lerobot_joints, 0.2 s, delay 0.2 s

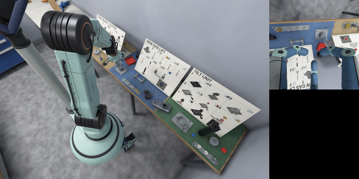R joints -38 7 128 -13 23 -11, 334 266 247, 25 18 -95, 47 83 28, 34, tips 0 -25 132, 22 12 133, -21 13 132. Torso joints 284. Base. Camera 19 -291 936, 31 39 -87, 73 -68 -4
{"j1.pos": -38.4, "j2.pos": 6.9, "j3.pos": 127.6, "j4.pos": -12.9, "j5.pos": 22.5, "j6.pos": -10.7, "grip.pos": 24, "thumb_x.pos": 0.0, "thumb_y.pos": -24.9, "thumb_z.pos": 132.2, "index_x.pos": 21.9, "index_y.pos": 12.1, "index_z.pos": 132.9, "middle_x.pos": -21.4, "middle_y.pos": 12.5, "middle_z.pos": 132.4, "t1.pos": 284.2, "forward.pos": 0.0, "left.pos": 0.0, "turn_left.pos": 0.0}

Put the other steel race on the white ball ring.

{"j1.pos": -31.0, "j2.pos": 16.8, "j3.pos": 131.5, "j4.pos": -16.2, "j5.pos": 13.1, "j6.pos": -13.9, "grip.pos": 24, "thumb_x.pos": 0.0, "thumb_y.pos": -25.1, "thumb_z.pos": 132.2, "index_x.pos": 21.9, "index_y.pos": 12.1, "index_z.pos": 132.8, "middle_x.pos": -21.5, "middle_y.pos": 12.6, "middle_z.pos": 132.3, "t1.pos": 284.2, "forward.pos": -0.1, "left.pos": 0.0, "turn_left.pos": 0.0}
